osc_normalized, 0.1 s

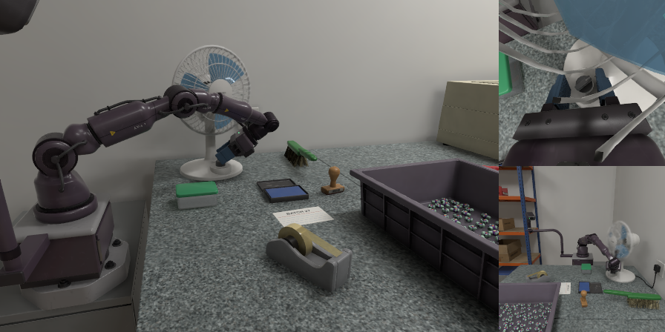R 398 216 70, -80 17 -58, 21 98 0, 44. Camera 253 -760 361, 22 92 -32, 97 -23 0

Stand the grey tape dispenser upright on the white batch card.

[0.046, -0.031, 0.049, -0.007, -0.021, -0.094, 0.07]
